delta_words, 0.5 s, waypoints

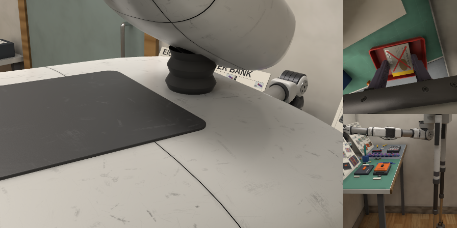R 340 584 1119, 0 100 0, 83 0 56, 47. Base. Camera 1466, 1 38 92, 100 -3 0

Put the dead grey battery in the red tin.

R left 1 down 16 tipaway 0 close 10 B500500500
